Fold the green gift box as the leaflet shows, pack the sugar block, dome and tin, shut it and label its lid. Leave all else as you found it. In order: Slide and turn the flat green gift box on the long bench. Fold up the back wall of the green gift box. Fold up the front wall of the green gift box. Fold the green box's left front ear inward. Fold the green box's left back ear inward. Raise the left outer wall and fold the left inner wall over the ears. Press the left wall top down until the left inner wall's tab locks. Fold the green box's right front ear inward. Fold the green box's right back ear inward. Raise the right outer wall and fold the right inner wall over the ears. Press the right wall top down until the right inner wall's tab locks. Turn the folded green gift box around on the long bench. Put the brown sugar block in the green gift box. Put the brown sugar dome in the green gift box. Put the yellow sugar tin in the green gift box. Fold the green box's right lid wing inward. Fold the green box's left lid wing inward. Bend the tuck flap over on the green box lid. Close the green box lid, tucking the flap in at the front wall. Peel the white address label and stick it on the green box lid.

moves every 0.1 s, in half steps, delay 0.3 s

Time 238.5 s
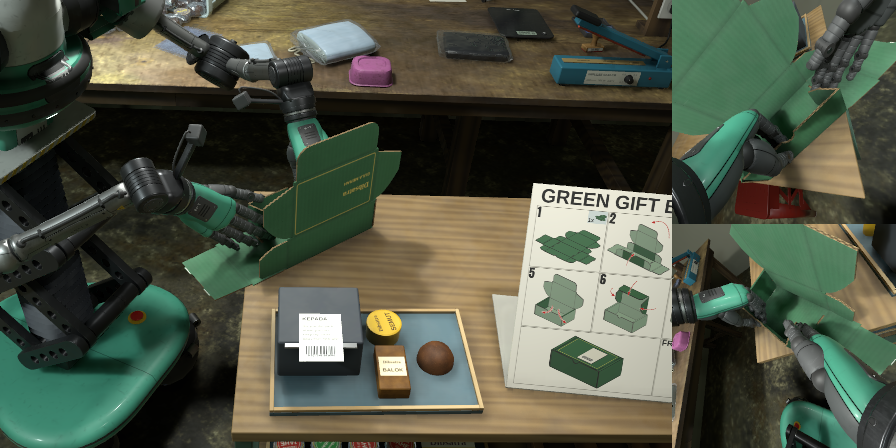C540 R459689492493546589583552480031t556604574i526644596m505654602r482645598l460621588e365679428 L495696506498600504454495589000t516460623i519447625m505449624r488452621l472451609e449678595

Ri501500501l500502497
hold
Ri501498502
Ri501499501
hold
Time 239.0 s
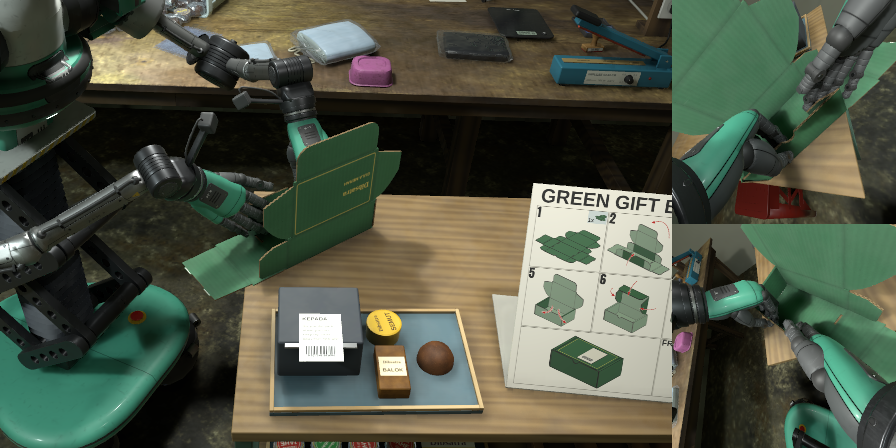C540 R462689500493546588583552479031t556604574i527645594m505654602r482645598l461620589e369680431 L495696506498600504454495589000t516460623i519447625m505449624r488452621l472451609e449678595

Ri500498502
hold
Ri499498503
hold
hold
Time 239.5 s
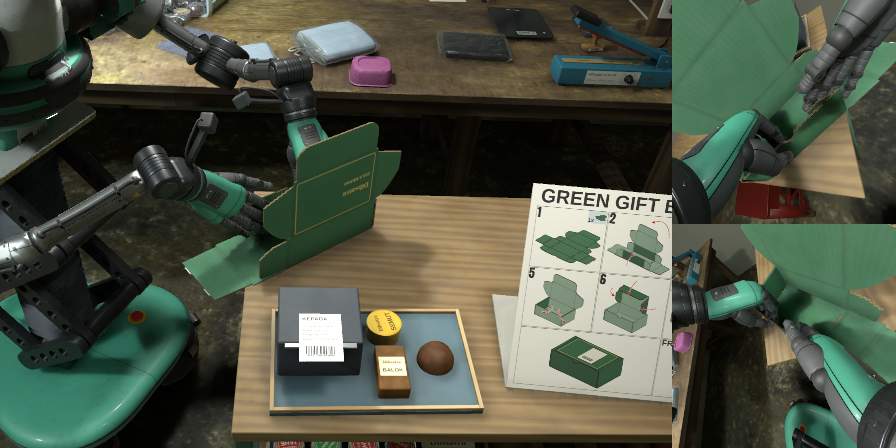C540 R462689499493546588583552479031t556604574i528645595m505654602r482645598l461621588e369680431 L495696506498600504454495589000t516460623i519447625m505449624r488452621l472451609e449678595

Ri499497503
Ri499496504
R504502498i499497502
Ri500500499
R503502500i500502497
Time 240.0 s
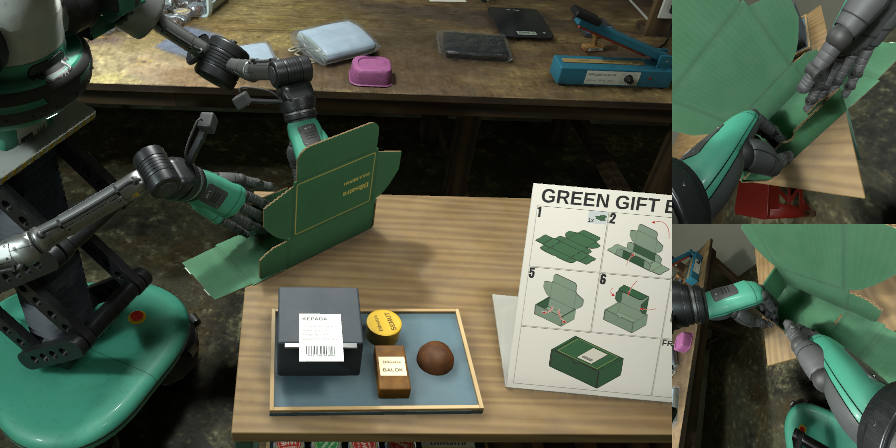C540 R462688499493546588583552479030t556604574i527643598m505654602r482645598l461621588e369680431 L495696506498600504454496589000t516460623i519447625m505449624r488452621l472451609e449678595

Ri500501499
hold
R501500496
R497502473i501500500 L502522501
R489502451 L502524501
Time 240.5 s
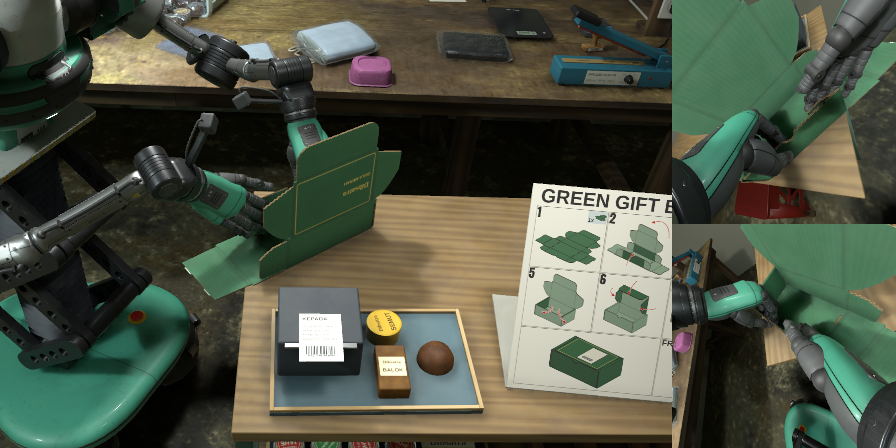C540 R462689499493546588583552479030t556604574i526643597m505654602r482645598l461621588e369681431 L495696506498600504454495589000t516460623i519447625m505449624r488452621l472451609e449678595

R475502444l500499501
R461502445501498498500i500501500l499502497 L502526501
R456504432507498492500
R457506415512496486500
R470504394516494482500
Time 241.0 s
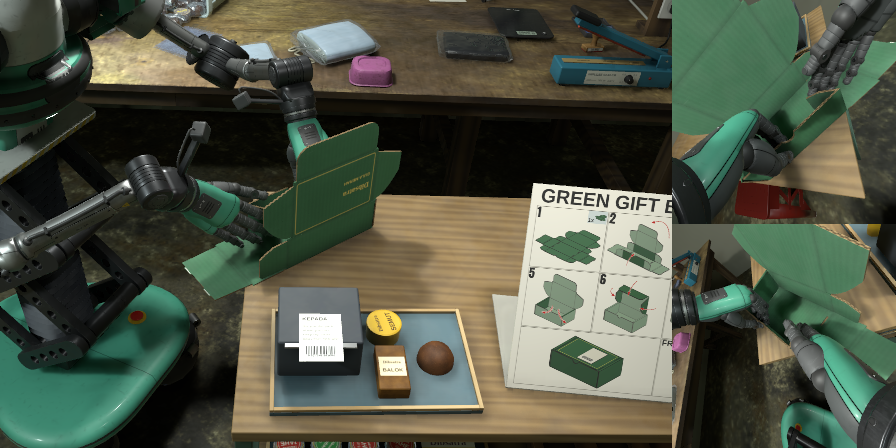C540 R459689492493546588583552479030t556604574i527643597m505654602r482645598l461620588e364679428 L495696506498600504454496589000t516460623i519447625m505449624r488452621l472451609e449678595

R486502379517494478500
R506502381517494478500l500502497
R524502396518494479500
R546504432517494480500
R559506466514498483500
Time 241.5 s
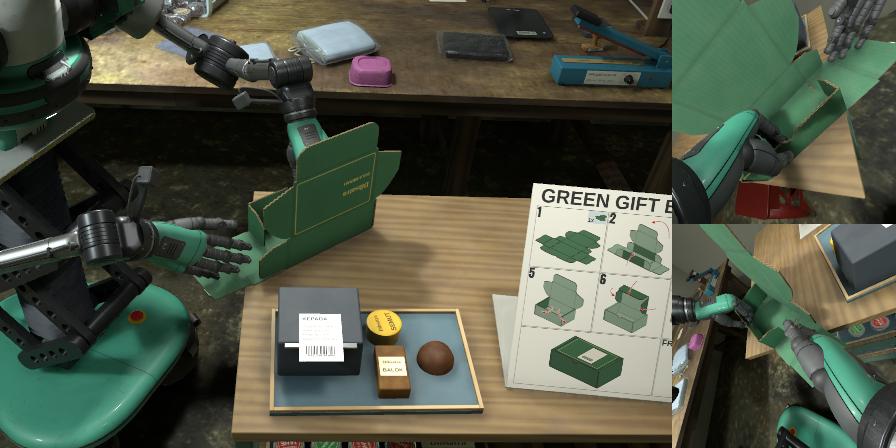C540 R449689468496538593590542487030t556604574i527644597m505654602r482645598l460621588e346676423 L495696506498600504454496589000t516460623i519447625m505449624r488452621l472451609e449678595

R552504511509502489500
R533502542503504497500
R507502559499506502500
R489500565497508503500
R482500561496512507500
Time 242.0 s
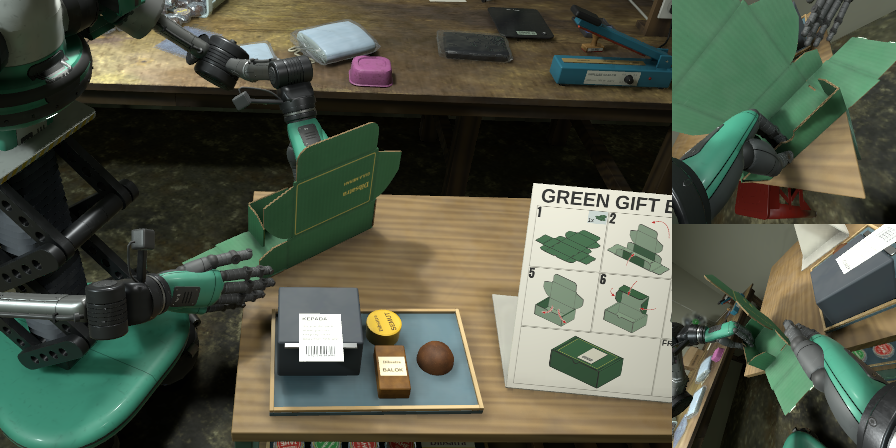C540 R459689454498525597596528495030t556604574i527644597m505654602r482645598l461620588e355681427 L495696506498600504454496589000t516460623i519447625m505449624r488453621l472451609e449678595

R483500557495512509500
R490500555491512513500
R501500554489512519500m499499501
R517500557486512525500i499497503
R530502557486510528500i498497502m499497503
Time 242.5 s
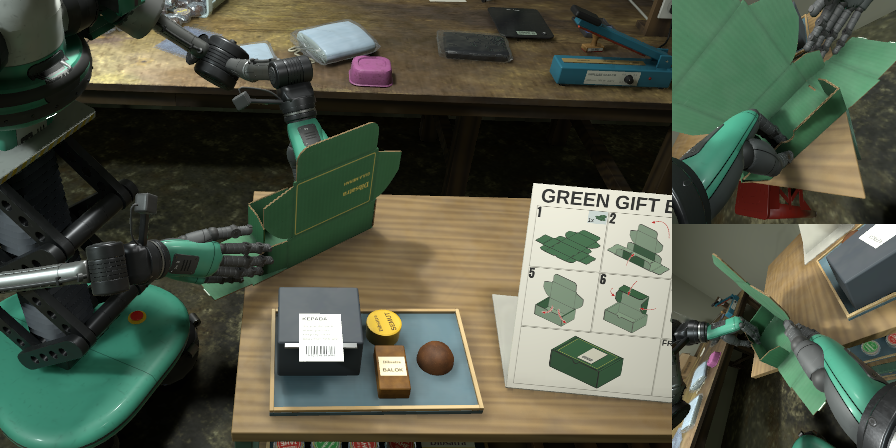C540 R457688470505528596594531486031t556604574i527644597m505654601r482645597l461620588e348682428 L495696506498600504454496589000t516460623i519447625m505449624r488452621l472451609e449678595

R542504552486508528500i496499501
R551502542487506524500i498502497m500500501
R553500530491502519500m500501499
R554500523494498513500
R553500509496496507500
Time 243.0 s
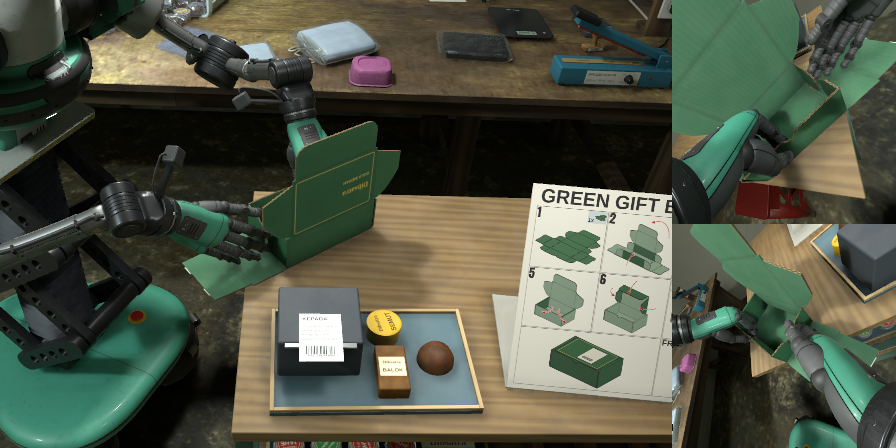C540 R461689484508541591584546472029t556604574i526642599m504652603r482645597l461621588e356679426 L495696506498600504454496589000t516460623i519447625m505449624r488452621l472451609e449678595

R549500495497494503500i501500500m500499500
R532500491m500499500
R514500496500498500500m500503495
R504502498i501500500
hold
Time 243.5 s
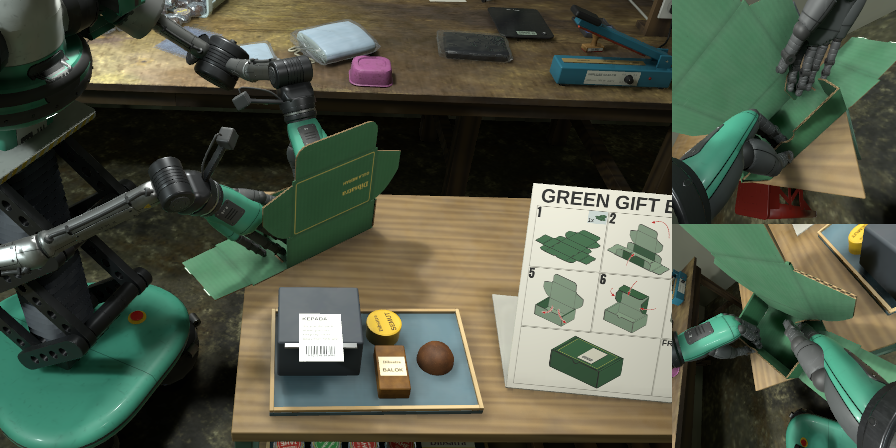C540 R473688488502547588579553470028t556604574i525643597m504650606r482645597l461621588e374678431 L495696506498600504454496589000t516460623i519447625m505449624r488452621l472451609e449678595

Ri502500500
hold
Ri501500500
hold
Rm500499500
Ri500501500m500503496
Rl500499500
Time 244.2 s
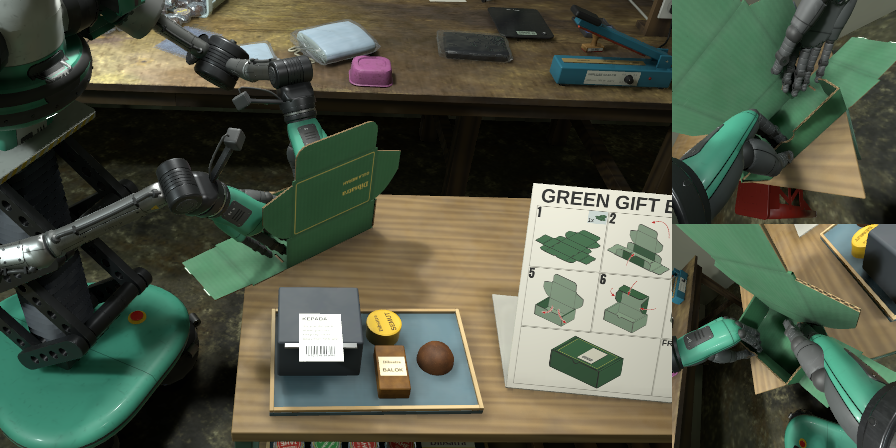C540 R475688488502547588580553471028t556604574i527642598m504650606r482645597l461621588e375678431 L495696506498600504454496589000t516460623i519447625m505449624r488452621l472451609e449678595

Ri500502498
Rl499503497
Ri500503496
R505502497i500502497
R505504497l500499500
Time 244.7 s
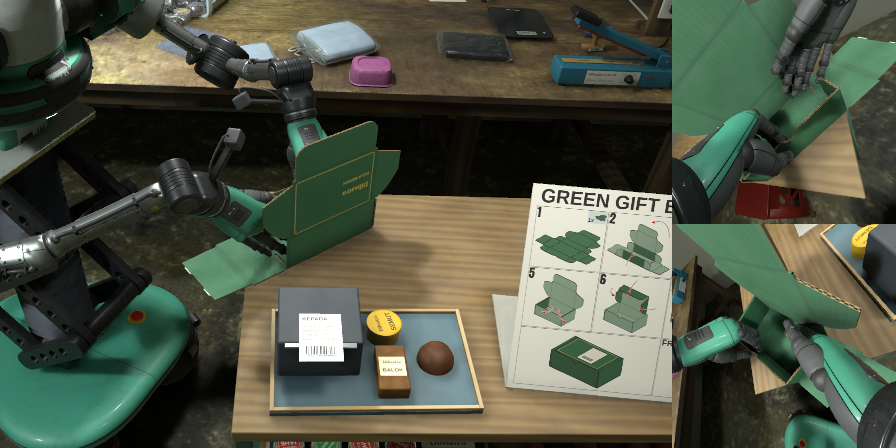C540 R475688488501547588580553471028t556604574i527643598m504650607r482645597l461618591e375678431 L495696506498600504454496589000t516460623i519447625m505449624r488452621l472451609e449678595

Ri499500499l500499500
Ri499500500
R504502498l499504495
Ri499500501
R492502501500502500500
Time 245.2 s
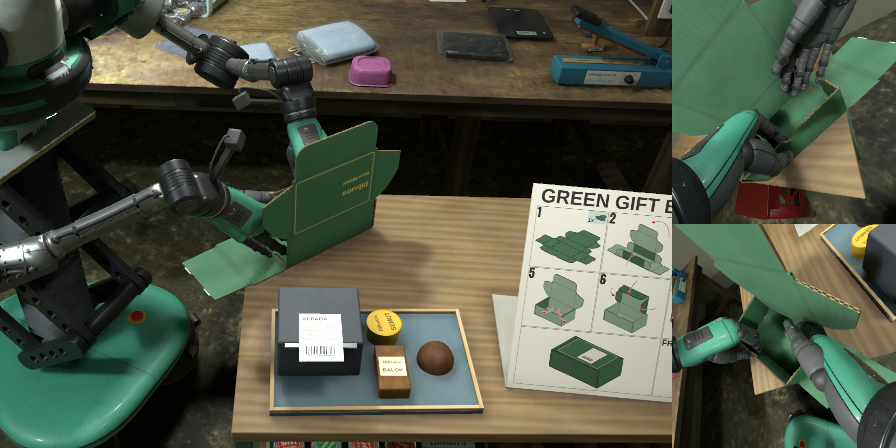C540 R475689487502547588580553471029t556604574i527644596m504650606r482645597l461619590e375678431 L495696506498600504454496589000t516460623i519447625m505449624r488452621l472451609e449678595

R468502507500506500500l500502497
R450502499i500501499l500499501
R446502483501500498500
R449504461503494497500i501501499l499503496
R448504447505488494500i501501499e433482471
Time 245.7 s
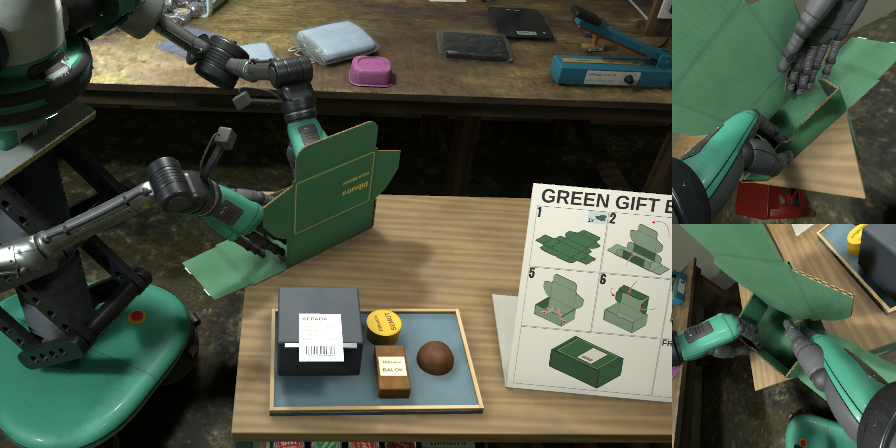C540 R470689488504547588579552468029t556604574i526644597m504650606r482645597l461621588e372678430 L495696506498600504454496589000t516460623i519447625m505449624r488452621l472451609e449678595

R449498434508484491500
R452492418509482487500
R459498422500484476500l500502497
R469514444481490457500
R476530466469496444500
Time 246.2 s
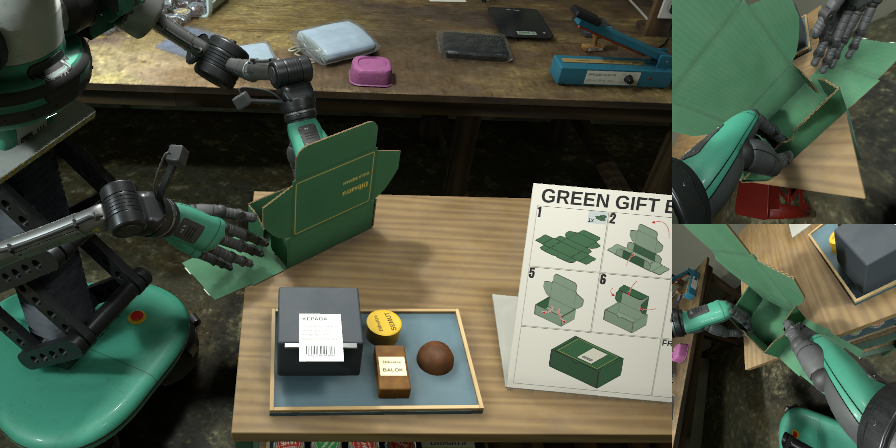C540 R456688476499543590584549477029t556604574i527645595m504650606r482645597l460621588e355675423 L495696506498600504454496589000t516460623i519447625m505449624r488452621l472451609e449678595

R480536474464498437500 L500526503
R478536476464498437500
R478538476464496437500
R478540476464496437500
R478542473464498437500
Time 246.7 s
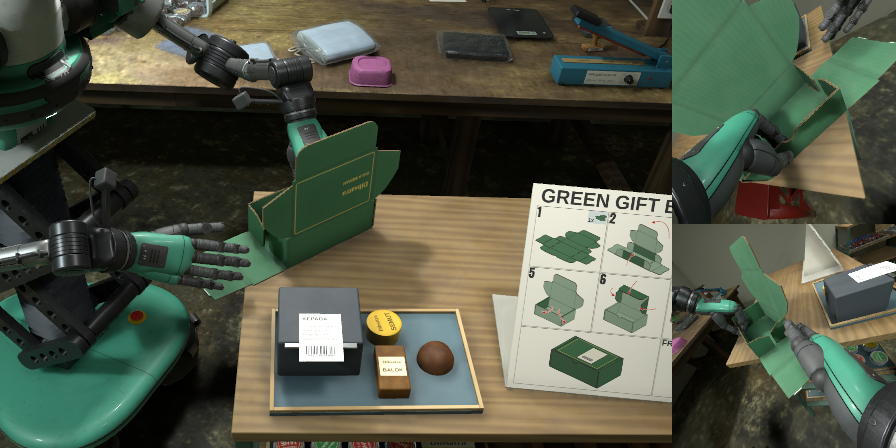C540 R448693463516558580598503478029t556604574i527645595m504650606r482645597l461620588e335673422 L495696506498600504454496589000t516460623i519447625m505449624r488452621l472451609e449678595

R478542470464500437500
R477544472464498437500
R478546473464496437500
R480546474464496437500
R481544476464496437500
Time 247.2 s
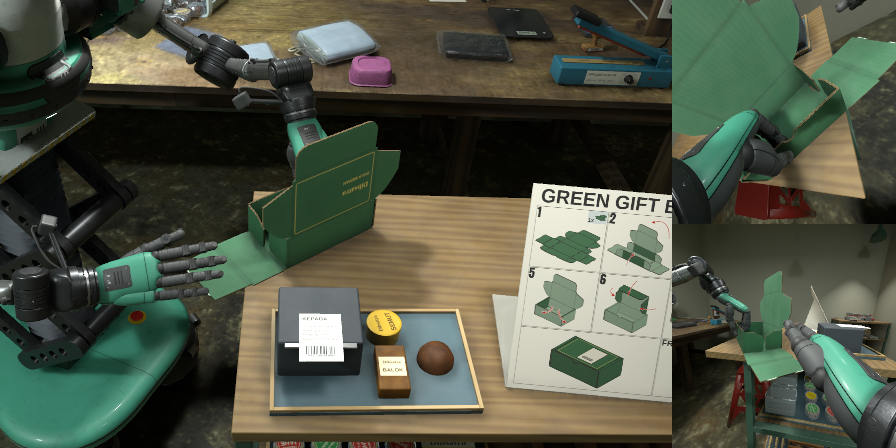C540 R443703456550562561582444489029t556604574i527645595m504650606r482645597l461620588e319685440 L495696506498600504454496589000t516460623i519447625m505449624r488452621l472451609e449678595

R481544476463496436500
R487534481472496449500
R497518492485498474500
hold
R506500502500498500500
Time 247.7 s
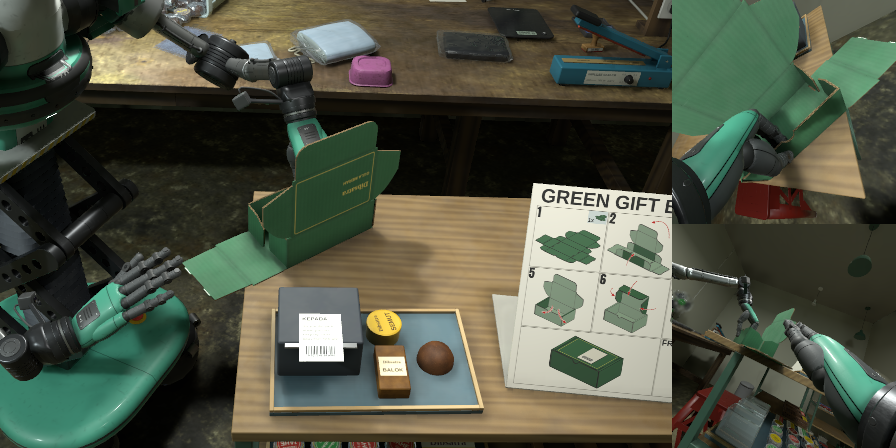C540 R437713448579541545539409515029t556604574i527645595m504650606r482645597l461620588e326700467 L495696506498600504454496589000t516460623i519447625m505449624r488452621l472451609e449678595

hold
hold
R503502500
hold
R502502501
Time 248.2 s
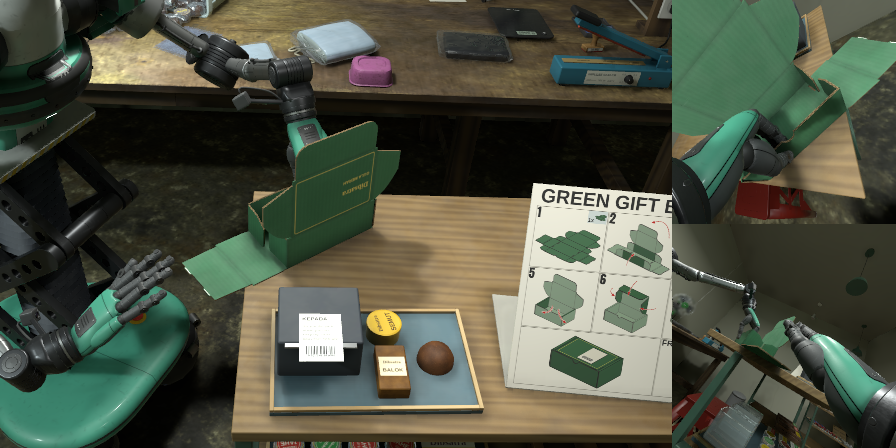C540 R437714448581537545532407518029t556604574i527645595m504650606r482645597l461621588e329702469 L495696506498600504454496589000t516460623i519447625m505449624r488452621l472451609e449678595

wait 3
Rt503498501i499498502l500500499
Rt519481512i498490511m500498501r501498502
Rt521453530i496477520m500482511r502489511l501499500
Rt499425544i495470523m500466517r504476519l505495505
Rt456412539i496472517m500464513r504470519l507493507
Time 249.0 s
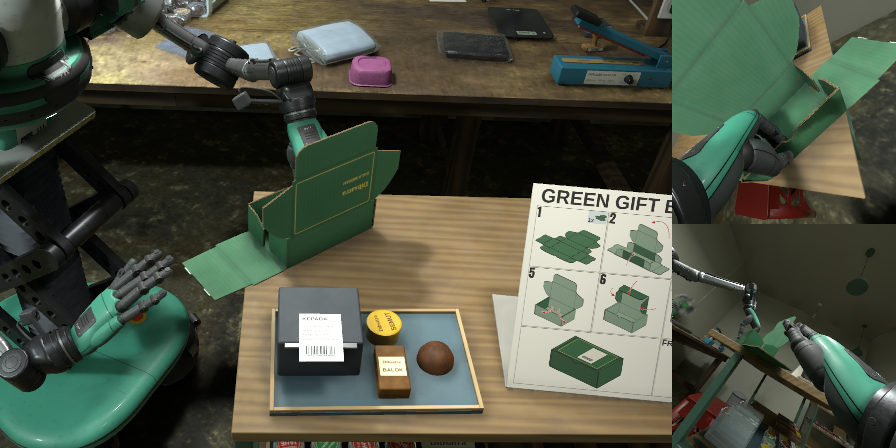C540 R437714449581537545532407518030t558602575i527644597m504650606r482645597l461620589e329702469 L495696506498600504454496589000t516460623i519447625m505449624r488452621l472451609e449678595

Rt445430520m500479506r503480511l508491507
Rt459459503m500489501r502485506l505494505
Rt483482497m500496500l503496503
Rt490494498r500495501l502496503
R507524498500492500500t493507500i500495500m500494500r500493500l502493504 Lt504467482i500521490
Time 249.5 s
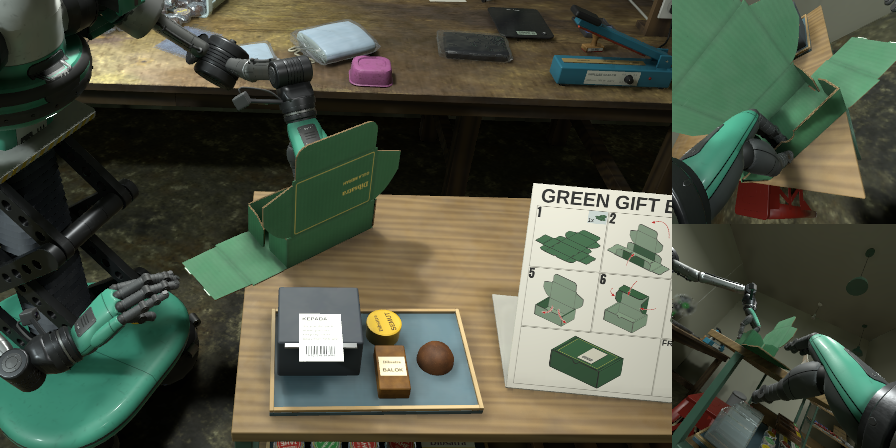C540 R437714449581537545532407518094t530498626i521605625m504610625r487613620l470609599e329702469 L495696506498600504454496589000t516460623i519447625m505449624r488452621l472451609e449678595

R517564499501478498500t495511501i500490500m500488500r500489500l501490506
R530572505504472498500t499514501i500491500m500487501r500488500
R541542520504478498500t500513500i500494498m500487500r500488500l500494503e563502464
R545510531501488498500t500511500i500493499m500488500r500488500l500493503
R545492534t500510500i500489500m500488500r500488500l501492503
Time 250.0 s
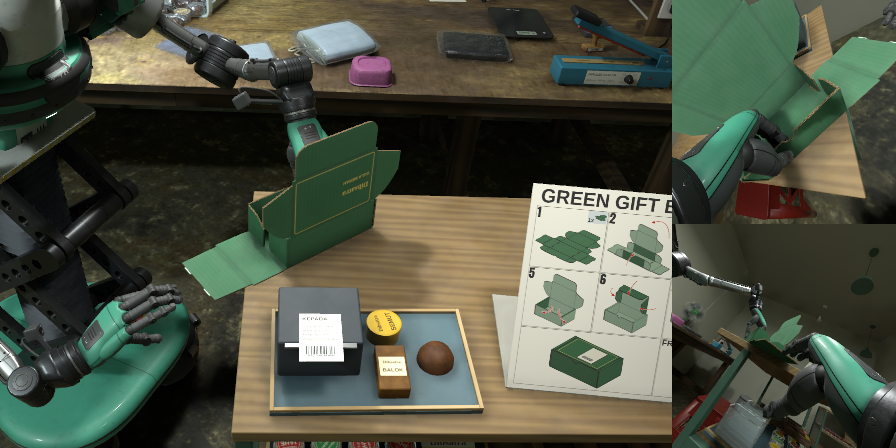C540 R439722449577536553529407520084t515498624i521594627m504598625r488598622l472599605e334702466 L495696506498600504454496589000t516459623i521447626m505449624r488452621l472451609e449678595

R536476526t500505500i500494500m500495500r500495500l501489502
R518458513t500503500i500495500m500495500r500495500l500495501
R506442502i500499500m500499500l500495500
R501432498t501512499i500493500m500496500
R506430502499500502500t501523496i500488499m500494499
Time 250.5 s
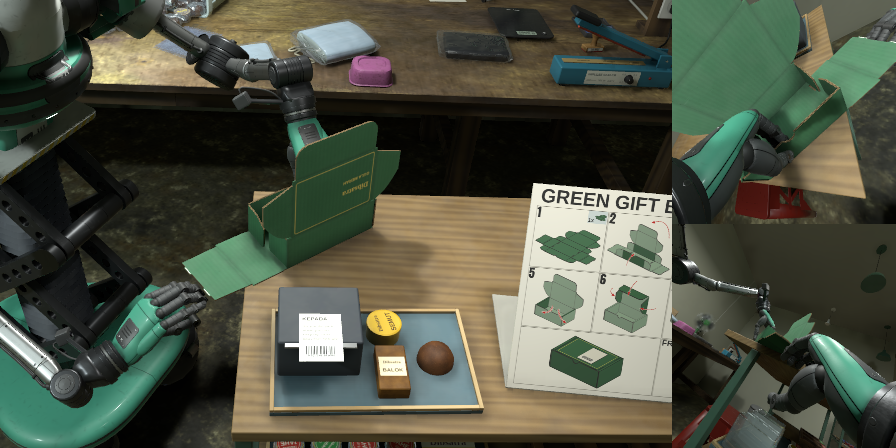C540 R448721456573534559526406522055t515512625i521583625m504582625r488583622l473585610e345703463 L495696506498600504454496589000t516459623i521447626m505449624r488452621l472451609e449678595

R510432506t501523495i500487498m500493498e484494488
R519436511497500503500t499490501i500504500m499503500
R527440518499500504500
R532448525499500504500
R539458528497500503500m500504501
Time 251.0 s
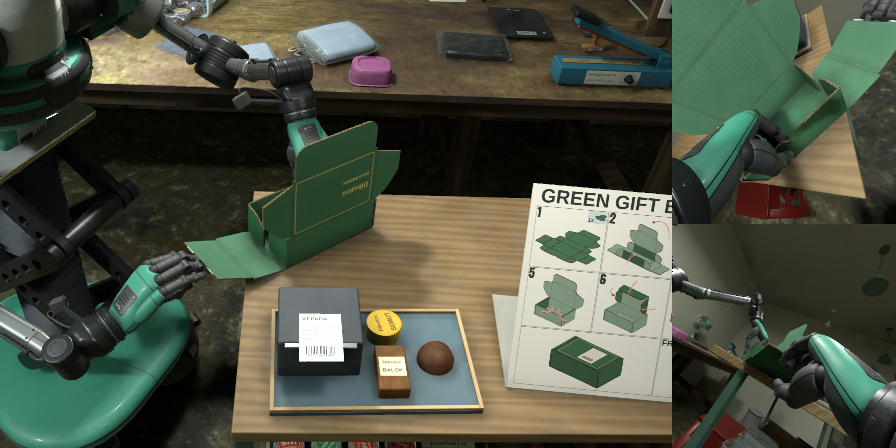C540 R449704457573536559528407523023t516534621i521570624m504574624r488579622l473582610e340702462 L495696506498600504454496589000t516459623i521447626m505449624r488452621l472451609e449678595

R545466534496500505500
R552472537496500505500
R552480540496500505500
R551488539
R548494536
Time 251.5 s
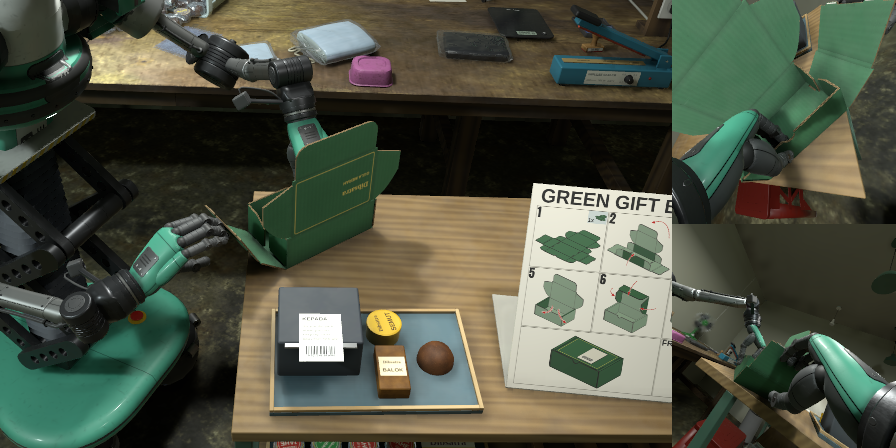C540 R458692464571540558531408525051t515514624i521579625m504581625r488579622l473582610e342702459 L495696506498600504454496589000t516460623i521447626m505449624r488452621l472451609e449678595

R548498534m500500501
R546498532m500499501
R543500530
R536500526499500504500
R530502521498500506500e518496489
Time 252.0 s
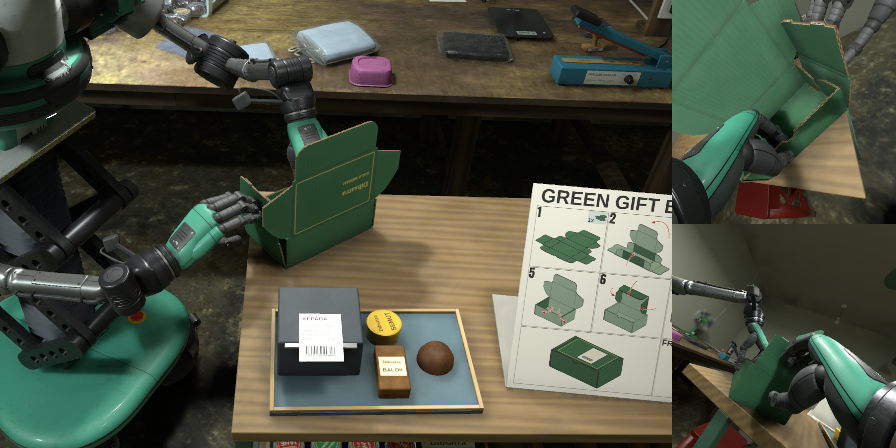C540 R470689474570542557532409527051t515514624i521579625m504581626r488579622l473582610e352702460 L495696506498600504454496589000t516460623i521447626m505449624r488452621l472451609e449678595

R524500515491500511500m500502500e510492474
R521500513482500521500m500503500
R518500510478500528500
R515502510475500532500m500503500
R513504509475500532500
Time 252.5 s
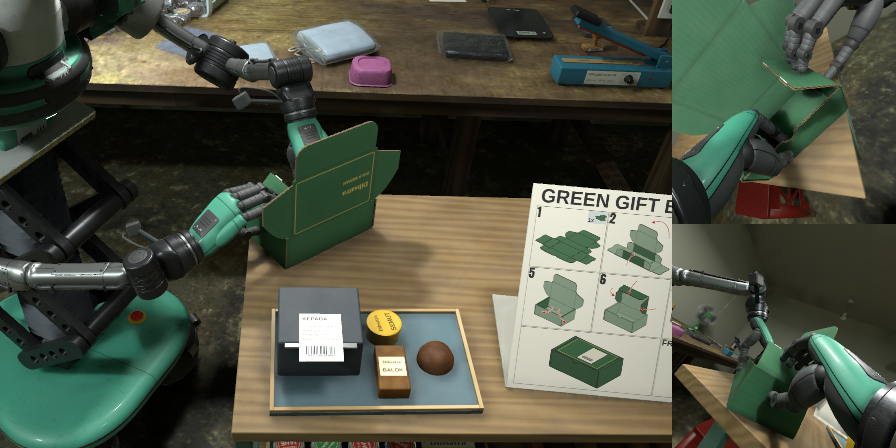C540 R477689480568548555537412531050t515514624i521579625m504578625r488579622l473582610e358701459 L495696506498600504454496589000t516460623i521447626m505449624r488452621l472451609e449678595

R513506509475500532500
R512508508475500532500
R512506508475500532500m500500501
R512508508477500533500
R513508506477500533500
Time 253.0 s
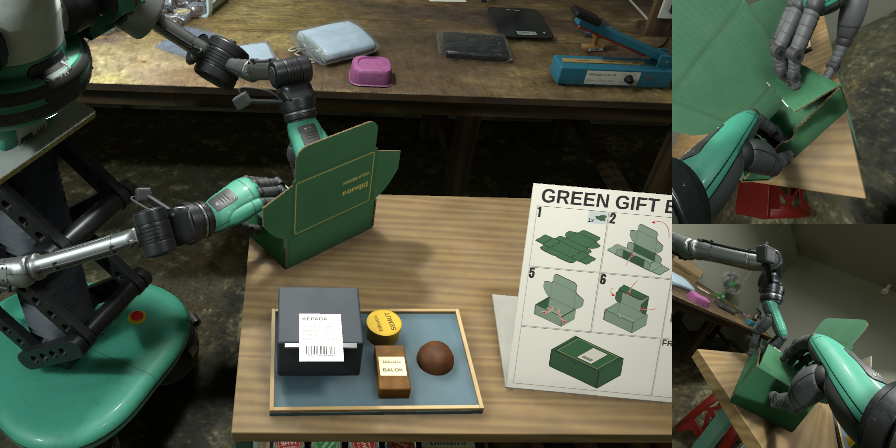C540 R480690482551576541559435548051t515514624i521579625m504581625r488579622l473582610e363693444 L495696506498600504454496589000t516460623i521447626m505449624r488452621l472451609e449678595

R513510506475500532500
R513510506477500530500m500499500
R510512506477500530500
R510512506475500532500
R510514506475500532500m501499500
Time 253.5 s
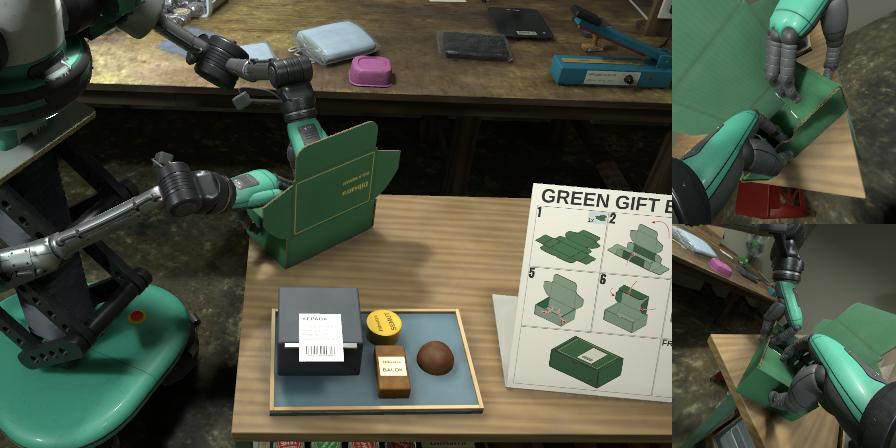C540 R481693483527594522573466559051t515514624i521579625m504581626r488579622l473582610e375684438 L495696506498600504454496589000t516459623i521447626m505449624r488452621l472451609e449678595

R510516506475500532500
R509514505479500524500m500499500
R507508501490500512500
R504504498
hold
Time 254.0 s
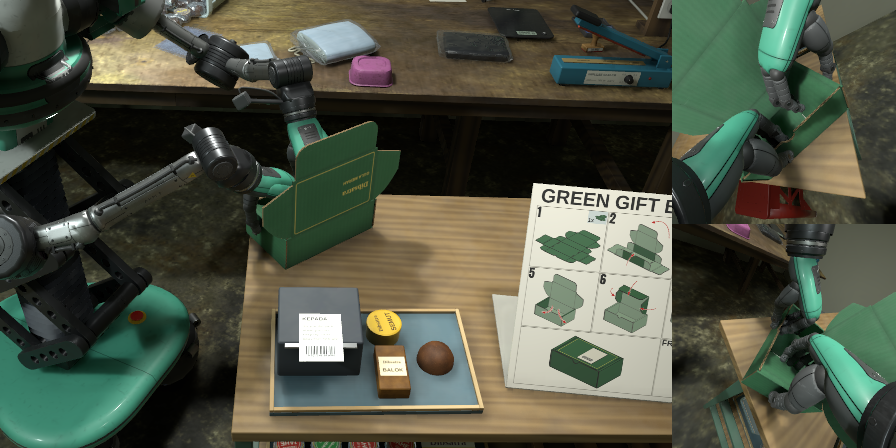C540 R482696483500600500578500563051t515514624i521579625m505580625r488579622l473582610e389676439 L495696506498600504454496589000t516459623i521447626m505449624r488452621l472451609e449678595

hold
Rm500498500
R503504497t500505500i500495500m499500500r500495500l500497500
R501508493
R501512490501500498500t501500500i500499500r500495500
R498514490t500506499i500497499m500497499l500496500
R498514490501500498500t500506499i500497500
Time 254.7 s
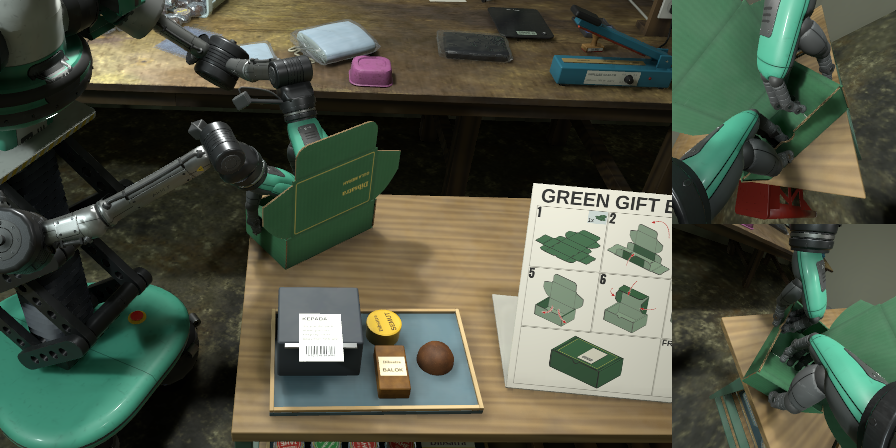C540 R482696483497600498578503563049t515515625i521578625m504580625r488577622l473580610e392674440 L495696506498600504454496589000t516459623i521447626m505449624r488452621l472451609e449678595

R498514493501500498500t500507499i500496500m501497500l500496500
R498514493i500495500
R497516495503500500500t500504500i500495500m500497501r500499500l500497500
R497514495t500503500i500495500m500497500l500497500
R498510493501500498500t500503500m500497500r500499500l500497500
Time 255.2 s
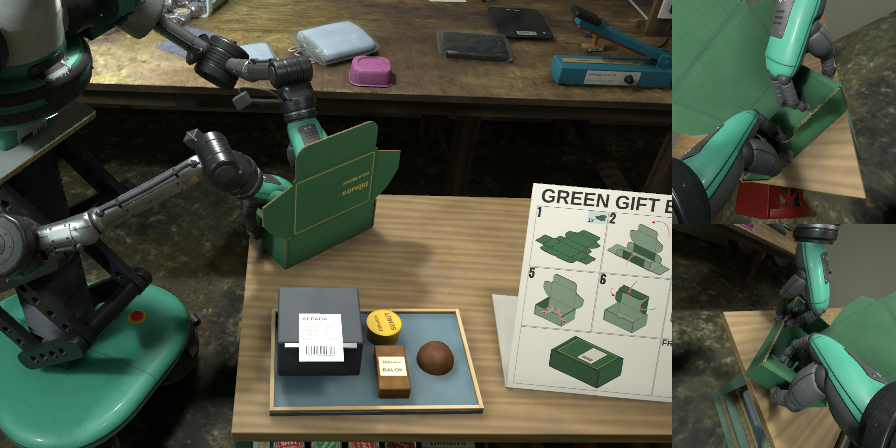C540 R481699482499600499577501563040t515522624i521576625m504577625r488574622l473575610e389675439 L495696506498600504454496589000t516459623i521447626m505449624r488452621l472451609e449678595

R498506493501500498500t500504500i500495500m500497500r500499500l500497500
R497504495501500498500m500497500l500497500
R498502496501500498500t500503499i500495499m500497499r500499500l500497500
Rt500503499i500494499m500497499l500497500
R503502497t500504500m500497500r500499500
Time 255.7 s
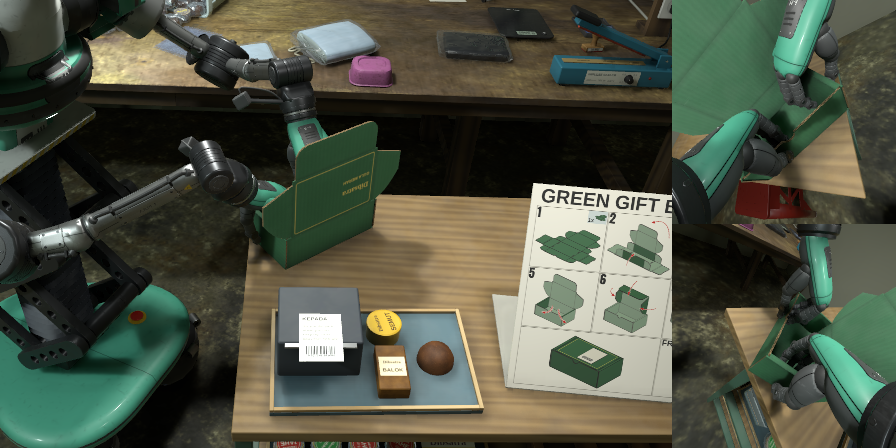C540 R479701480501600501578499563031t515527624i521572626m504573625r488572622l473571610e387677438 L495696506498600504454496589000t516459623i521447626m505449624r488452621l472451609e449678595

R503502500t500504500i499494499m500497500r500499500 L503502500500500500500
Rt500505499i499494499m500497500r500499500l500498499
Rt500507498i499492498m500496499r500498500l500498499
Rt501509497l500498500
Rt501510497i500492498m500497499r500498500
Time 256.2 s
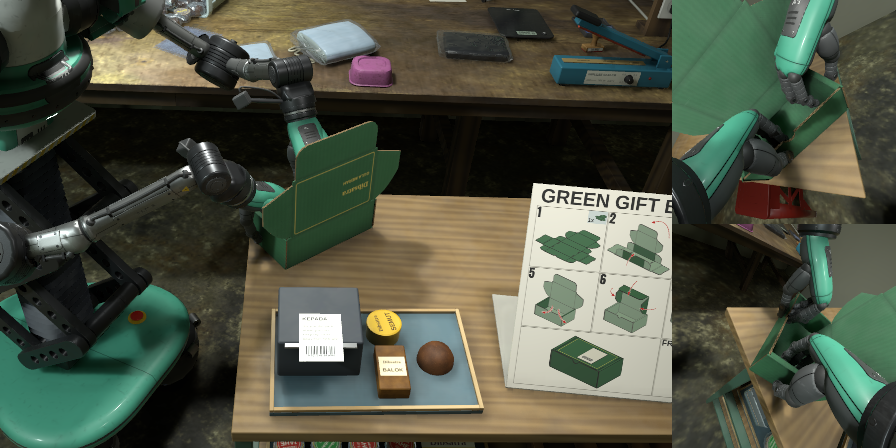C540 R479701480501600501578498563024t516531623i521569625m504569625r488571622l472567610e386677438 L495696506498600504454496589000t516459623i521447626m505449624r488452621l472451609e449678595

Rt501511497m500497499r500498499
R501500498t501511497i500491498 L500508500
R500500497501500498500t501513496m500496499r500498500 L499518502
R498500496t501514496i500490498r500499500l500499500 L497526503502500501500
R498498496501502498500t501515495m500495499 L497526503
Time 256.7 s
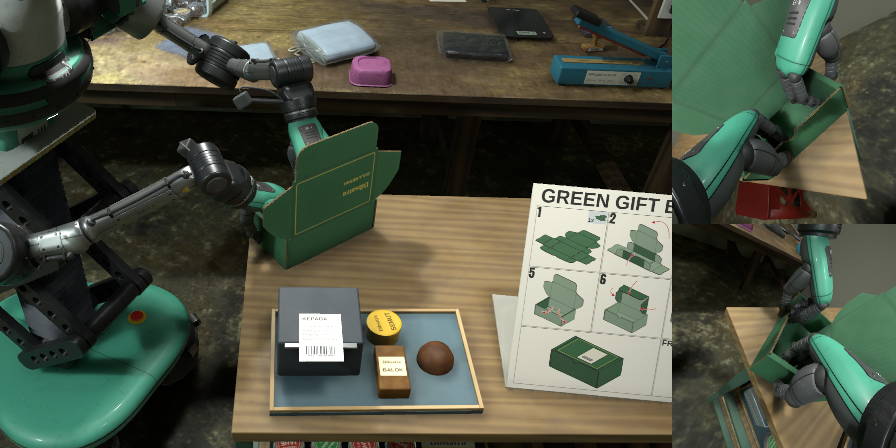C540 R479701480501600501578498563021t515531623i521567625m504568625r488568621l472565609e386677438 L495696506498600503454496589000t516459623i521447626m505449624r488452621l472451609e449678595

R500498494t501515495i499488497m500494499r500498500
Rt501516494i499486496m500493498l500499500
R501498496500500500500t502517494i499485496m500492498
Rt502518494r500497499
Rt502520493i499484496m500492498r500497499
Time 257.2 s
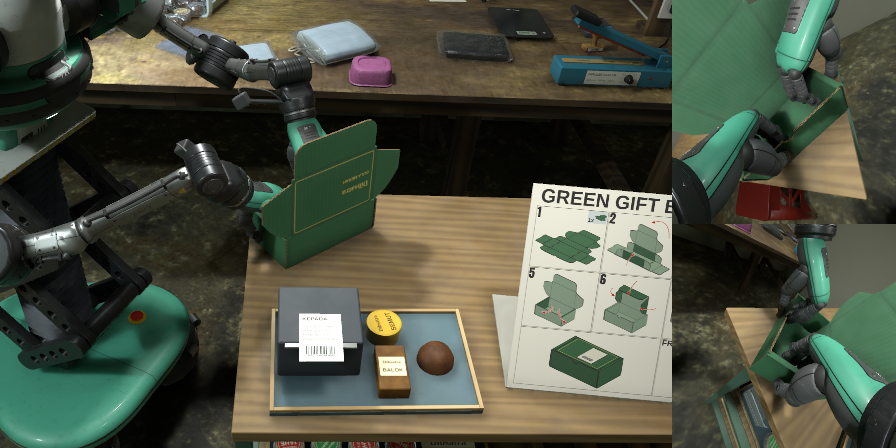C540 R479701480503600502578497563020t515533623i521568626m504568625r488567621l472564609e385678437 L495696506499600503454497589000t517459623i521447626m505449624r488452621l472451609e448678596

Rt502521492i499483495m501491497r500497499l500498500
Rt502522491m501491497
Rt502523491i500484495m500491497r500498500l500498500
Rt502523490i500485495
Rt503524490i500485495m500493498r500498500l500498500
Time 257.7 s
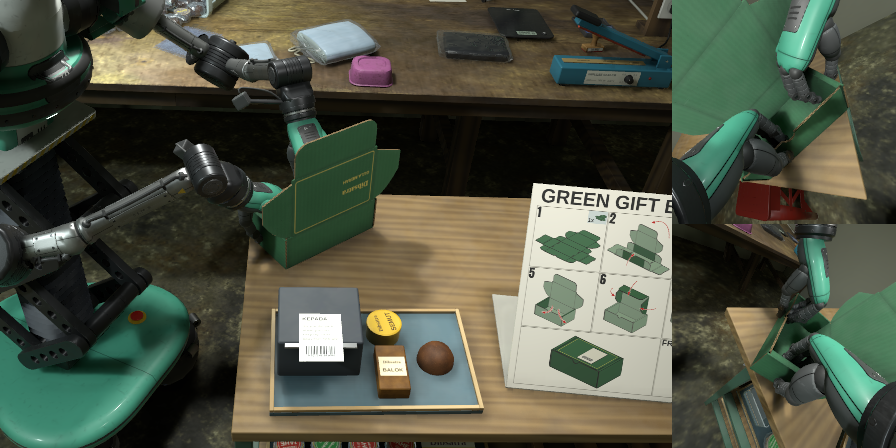C540 R478701480503600502578496563015t516535623i521564625m504565625r488565621l472562609e384678437 L495696506499600503454497589000t516459623i521447626m505449624r488452621l472451609e448678596

Rt503524489i499486495m501494498
Rt503524488i499487495m501494498r500498500l500498500
R505498504t503526488i499486495m500493498r500498500l501497499
Rt504527487i499485495r500498500
Rt504528486i499484494m500493497r500497499
R505500504t504530485m500492497
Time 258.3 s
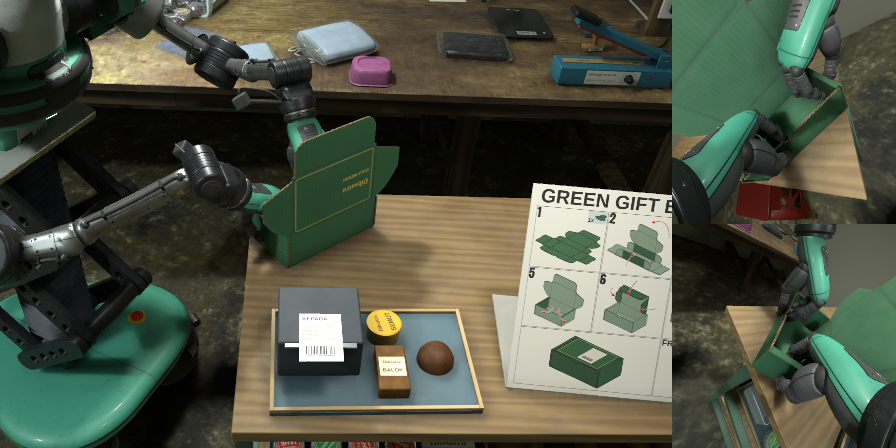C540 R478701479503600502578497562004t515540622i521558624m504559624r488561621l472559609e384678437 L495696506499600503454497589000t516459623i521447626m505449624r488452621l472451609e448678596

R505504504t504530484
R503506503
R503508503
R503510503
hold
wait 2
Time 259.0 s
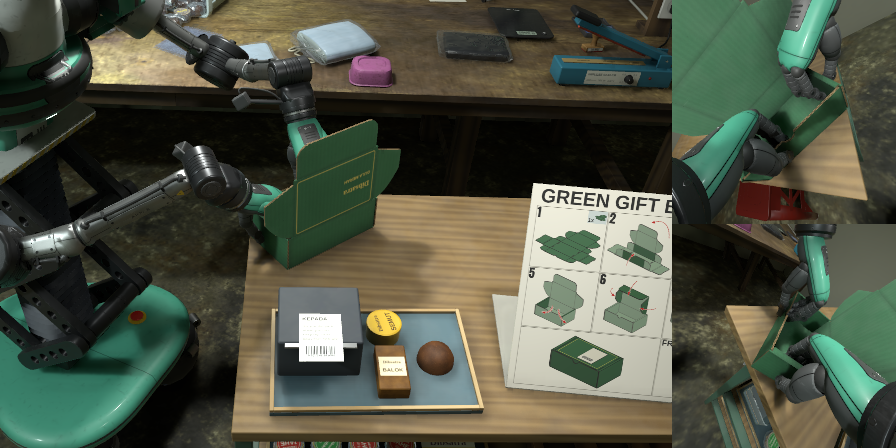C540 R478701479503600502578496563004t515540622i522558625m503558624r488560620l472559609e384678437 L495696506499600503454497589000t516459623i521447626m505449624r488452621l472451609e448678595

L496520505t502478490i499514494m500505498r501502499
L495514506t500495498i500504499m500501499r500501500
Rt505530484i498484493m501492496l500499500 L495508506t500501500i500499500m500499500r500499500l500499500
L496502505t500501500m500499500l500498500
L497496503t500502500i499499499m500498500r500498500l500497500
L499490502t500502500i499499499m500498500r500497500l500497500
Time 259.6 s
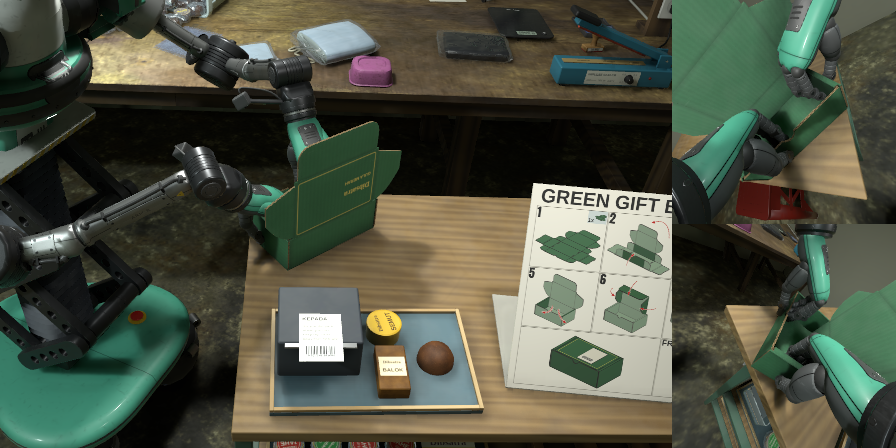C540 R478701479503600502578496563004t515540622i522558625m503558624r488560620l472559609e384678437 L495696506499600503454497589000t517460623i522446626m505448624r488452621l472451609e448678596

Lt500507500i500491499m500492500r500490500l500492500
L500494500t499512501i500485500m500487501r500484501l500485500
Rt505529485m501491496l500497499 L495482496494494498500t499517501i500483499m499486501r500481501l499483501
L489468491488488492500t499518501i500485500m499485501r500482500l500482501
L485460490485484490500m499487500r500487500l500486500
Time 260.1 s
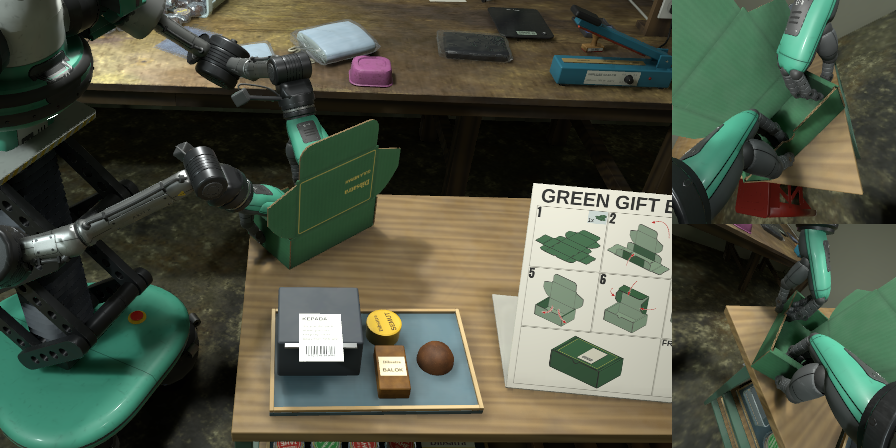C540 R479701479503600502578496563004t515540622i522558625m504559624r488560620l472560610e384678437 L494695507498600504454496589007t516464623i521441626m505444624r488447621l472446609e449678596

L484464491482486490500i500496500m500491500r500491500l501490499
L476478503475492486500r500496500
L464494514469498481500
L457504513464502477500l500499500
L456506504463504478500
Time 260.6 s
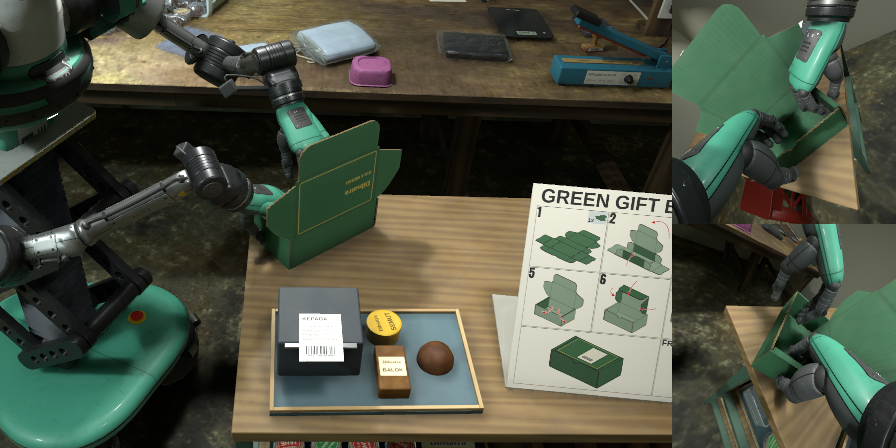C540 R479701479503600502578496563004t516540622i522558625m505559624r488560620l472559609e384678437 L492687505504600494446508584049t515485625i521421626m504422625r488422622l472421609e447679598

L457506492463506478500
Rm500490495l501498500 L458506485464504477500
L457508479463504476500
L457510473466504478500
L460518455476502485500
